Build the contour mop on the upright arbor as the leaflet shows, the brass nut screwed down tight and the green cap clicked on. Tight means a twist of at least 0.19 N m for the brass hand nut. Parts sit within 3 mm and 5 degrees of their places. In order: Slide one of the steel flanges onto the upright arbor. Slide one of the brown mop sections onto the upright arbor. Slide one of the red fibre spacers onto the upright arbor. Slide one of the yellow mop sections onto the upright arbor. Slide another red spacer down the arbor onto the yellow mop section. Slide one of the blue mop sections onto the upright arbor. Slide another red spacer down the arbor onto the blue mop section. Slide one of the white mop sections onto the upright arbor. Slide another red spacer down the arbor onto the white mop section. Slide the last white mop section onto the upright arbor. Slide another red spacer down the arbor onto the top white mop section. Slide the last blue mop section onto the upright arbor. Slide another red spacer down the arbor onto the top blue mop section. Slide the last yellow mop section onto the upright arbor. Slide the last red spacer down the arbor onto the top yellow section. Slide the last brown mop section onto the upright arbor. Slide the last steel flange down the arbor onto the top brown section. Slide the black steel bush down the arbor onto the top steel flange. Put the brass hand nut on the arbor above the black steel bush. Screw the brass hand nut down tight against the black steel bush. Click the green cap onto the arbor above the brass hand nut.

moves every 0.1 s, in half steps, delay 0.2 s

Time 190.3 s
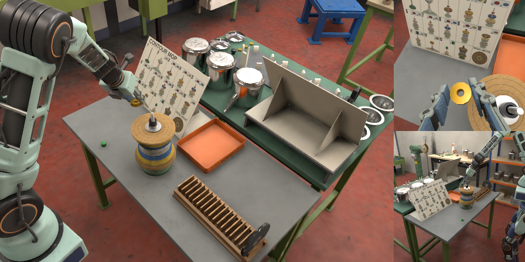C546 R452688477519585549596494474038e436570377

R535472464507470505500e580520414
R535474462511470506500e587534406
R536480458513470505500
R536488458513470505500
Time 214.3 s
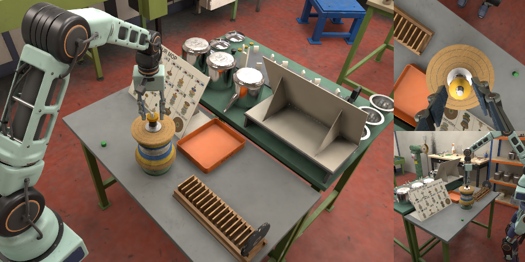C546 R468691460500600500400500496049e437578390

R500500500500398500500
R500500500500396500500
R500500500500398500500
R500502500498396500500e530510488
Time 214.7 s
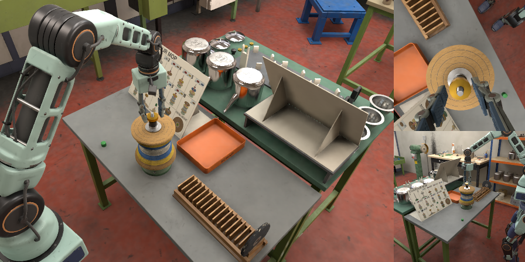C546 R468691460500600500416500446049e441578388

R500502500498396500500
R500500502500394500500
R498498500500396500500
R500500500500396500500
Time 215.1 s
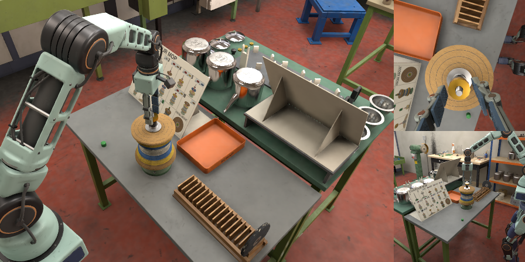C546 R468691460500600500479500402049e447580386

R500500500500398500500e534514485
R500500500500396500500
R500500500500396500500
R500500500498396500500
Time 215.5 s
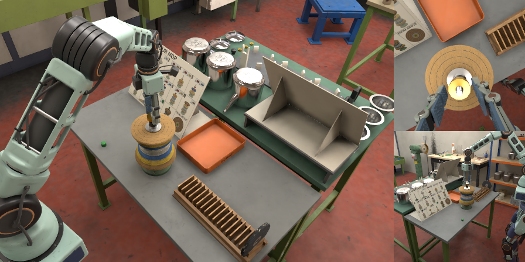C546 R468691460501600500546500411049e453582383

R500502500498396500500
R500500502500398500500e534520487
R500500500500396500500
R500500500500396500500
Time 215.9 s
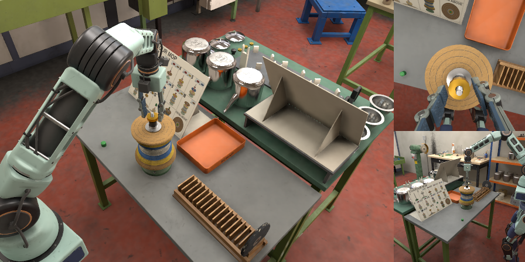C546 R468691460500600500598500480049e459586380

R498500500500396500500
R498500500500398500500e531526490
R500502500500398500500
R502502502500398500500
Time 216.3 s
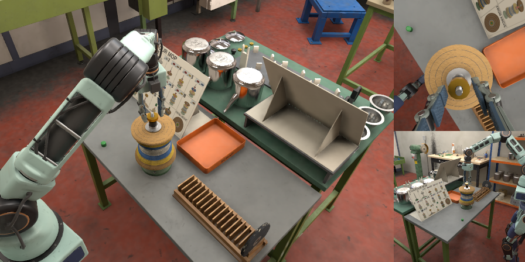C546 R468691460500600500583500556049e465590378

R500500500500396500500
R500500500500394500500e527530494
R500500500500398498500
R500500500500398498500e525532495
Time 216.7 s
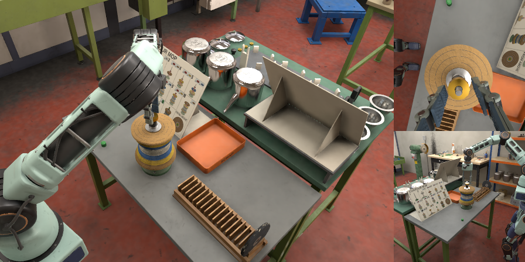C546 R468691460500600500518500598049e472596376

R500500500500394500500
R500500500500402500500
R500500500500440500500
R498500500500480500500
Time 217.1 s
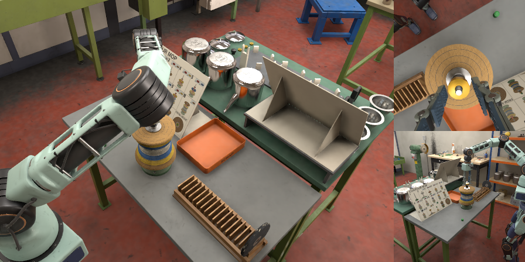C546 R468691460500600500443500582049e477603374

hold
hold
R500500500500500500481
hold
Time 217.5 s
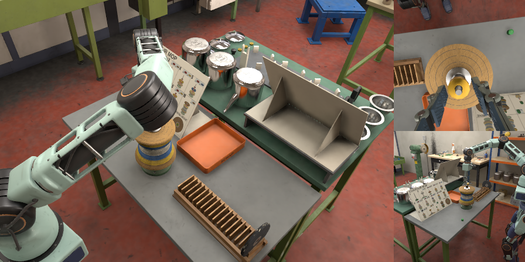C546 R468691460500600500423500564049e478604374

hold
hold
hold
hold
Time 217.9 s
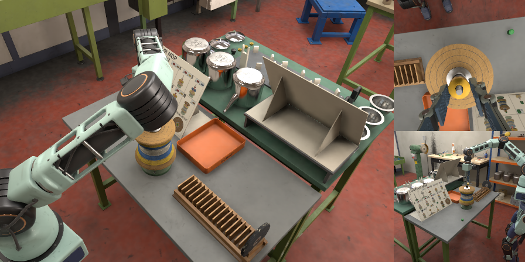C546 R468691460500600500423500564039e478604374

R500500502500524500500
R498500500500566500500e490486502
R498500500500594500500
R498500500500602500500
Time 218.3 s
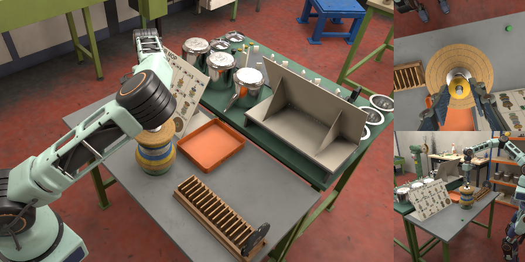C546 R468691460500600500428500569039e478604374

R498502502500606500500
R498502502500606500500e477474507
R498502502500606500500
R498502502500606502500
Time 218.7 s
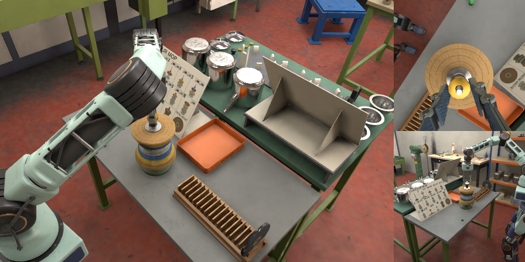C546 R468691460500600500504500600039e473598376

R498502502500604500500
R498502502500602500500e475478507
R498502502500602500500
R500502502500604500500
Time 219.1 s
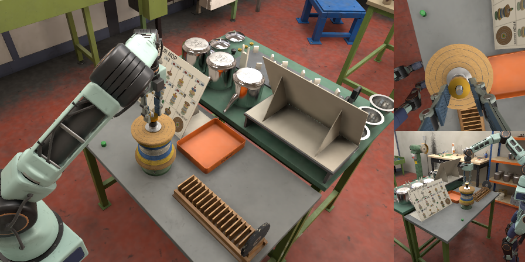C546 R468691460500600500575500567039e467592377

R500502502500606500500
R500502502500604500500e473482510
R500502502500604500500
R500502502500604500500
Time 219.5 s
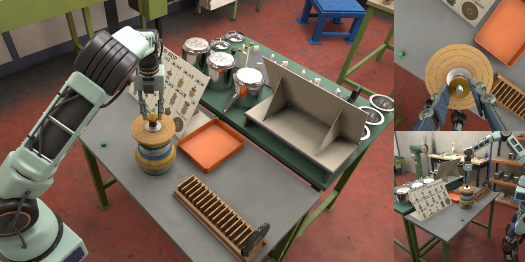C546 R468691460500600500600500494039e461587380

R500502502500606500500
R500502502500604500500e475486509
R502502502500604500500
R502502500500604500500
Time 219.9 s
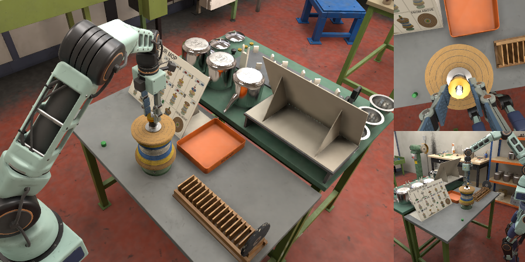C546 R468691460500600500566500425039e454583382

R502502500500604498500
R502502500500604498500e473492510
R502502500500604498500
R502502500500604498500
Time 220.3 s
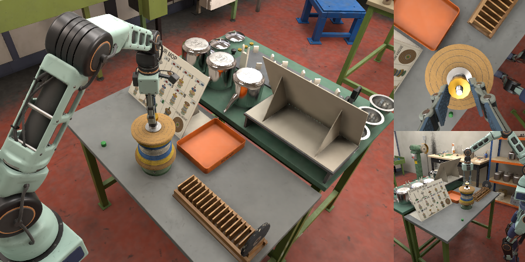C546 R468691460499600500492500400039e448581385

R502502500500604498500
R502502500500604498500e480494510
R502502498500604498500
R502502498500604500500
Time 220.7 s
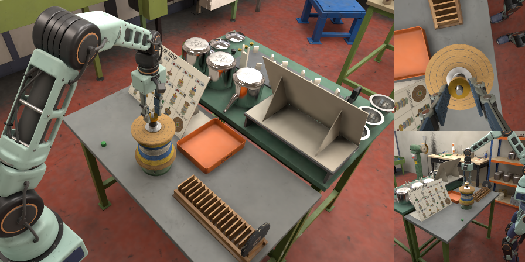C546 R468691460500600500431500428039e443579388

R502502498500582500500
R502502498500540498500
hold
hold
